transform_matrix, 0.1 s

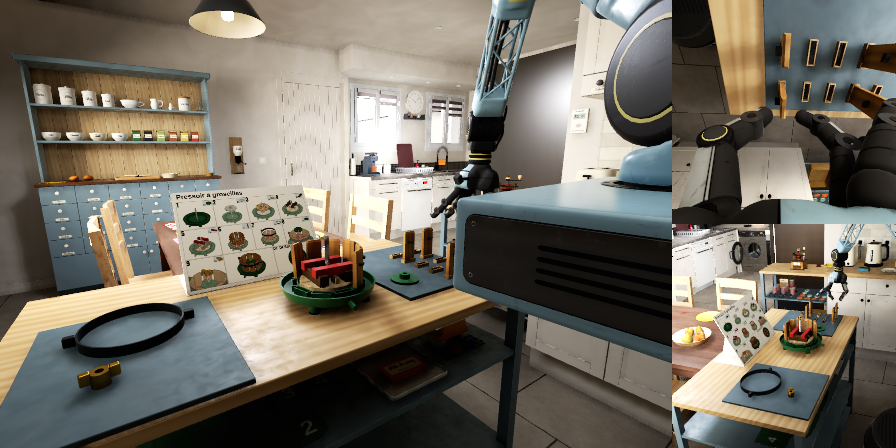R 559 -424 157, 5 0 -100, 100 -8 5, 30, tips 0 -28 176, 30 123 158, 0 26 178, -30 118 163. Camera 8 475 360, 79 -58 -19, -59 -81 -2
matrix: 0.078 0.996 0.047 0.559 0.997 -0.078 0.002 -0.424 0.006 0.046 -0.999 0.157; gripper: 0.030; thumb: 0.000 -0.028 0.176; index: 0.030 0.123 0.158; middle: 0.000 0.026 0.178; ring: -0.030 0.118 0.163

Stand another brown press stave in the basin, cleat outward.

matrix: 0.077 0.996 0.048 0.559 0.997 -0.077 -0.002 -0.429 0.002 0.048 -0.999 0.150; gripper: 0.031; index: 0.030 0.125 0.157; middle: 0.000 0.027 0.178; ring: -0.030 0.121 0.160
